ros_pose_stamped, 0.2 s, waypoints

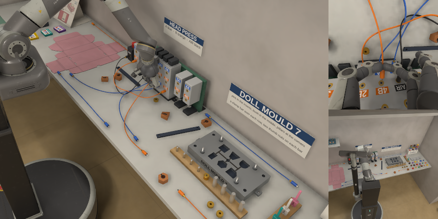R 661 -47 97, 21 21 -96, -14 97 18, 0, tips 0 -12 158, 30 94 176, 0 8 161, -30 94 176. Base. Camera -28 -1224 1107, 42 62 -66, 86 -51 6
pose: {position: {x: 0.6606, y: -0.0469, z: 0.0971}, orientation: {x: -0.059, y: 0.987, z: 0.099, w: 0.111}}
gripper: {position: 0.0000}
thumb: {thumb_x: 0.0000, thumb_y: -0.0123, thumb_z: 0.1580}
index: {index_x: 0.0303, index_y: 0.0944, index_z: 0.1759}
middle: {middle_x: 0.0000, middle_y: 0.0079, middle_z: 0.1606}
ring: {ring_x: -0.0303, ring_y: 0.0943, ring_z: 0.1761}
base: {forward: 0.0000, left: 0.0000, turn_left: 0.000}

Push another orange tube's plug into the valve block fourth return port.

pose: {position: {x: 0.6677, y: -0.0449, z: 0.0977}, orientation: {x: -0.062, y: 0.987, z: 0.098, w: 0.114}}
thumb: {thumb_x: 0.0000, thumb_y: 0.0072, thumb_z: 0.1445}
index: {index_x: 0.0303, index_y: 0.0919, index_z: 0.1775}
middle: {middle_x: 0.0000, middle_y: -0.0231, middle_z: 0.1361}
ring: {ring_x: -0.0303, ring_y: 0.0923, ring_z: 0.1770}
base: {forward: 0.0001, left: 0.0000, turn_left: 0.000}
